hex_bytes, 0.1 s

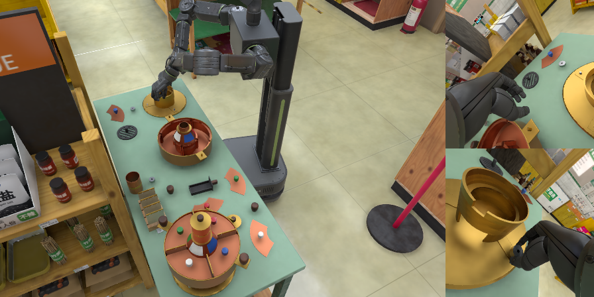R -302 1138 1497, -1 100 1, -94 -1 -35, 11, tips 12 23 105, 13 55 106, 5 38 58, -8 34 52, -18 35 47. L -280 996 1238, 0 100 0, 93 0 37, 16, tips 13 -25 105, 20 -54 105, 5 -53 105, -9 -34 56, -18 -33 50. Base. Camera 1170, 1 74 68, 100 -1 0

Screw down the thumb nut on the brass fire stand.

800800800800800800D8C7F579A8147F2861813800800800800800800800800800800800800800800800CD1800800800800800800800800800800800800800800800800800800
